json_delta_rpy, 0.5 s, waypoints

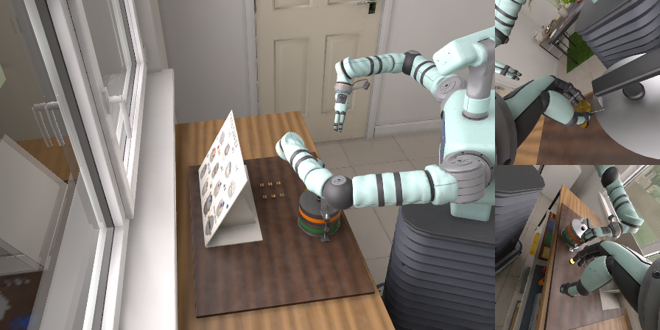R 430 -226 1015, 1 0 -100, 8 100 0, 48, tips 13 9 105, 20 69 106, 5 69 105. L 475 18 928, 0 1 -100, 66 75 1, 22, tips 13 -22 105, 20 -56 105, 5 -56 105. Base. Camera 280 1259 1954, 26 -75 -61, -95 -30 -4

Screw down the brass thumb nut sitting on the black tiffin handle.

{"right": {"position": {"x": -0.8, "y": 1.1, "z": 0.3}, "rotation": {"roll": -0.1, "pitch": -0.1, "yaw": 0.0}, "thumb": {"thumb_x": 0.0, "thumb_y": 0.2, "thumb_z": 0.0}, "middle": {"middle_x": 0.0, "middle_y": 0.4, "middle_z": 0.0}}, "left": {"position": {"x": -0.5, "y": 1.1, "z": -0.3}, "rotation": {"roll": -0.3, "pitch": -0.1, "yaw": 58.4}, "grip": 0.33, "thumb": {"thumb_x": 0.3, "thumb_y": 1.5, "thumb_z": 0.0}, "index": {"index_x": 0.0, "index_y": -2.9, "index_z": 0.0}, "middle": {"middle_x": 0.0, "middle_y": -3.9, "middle_z": 0.0}}}
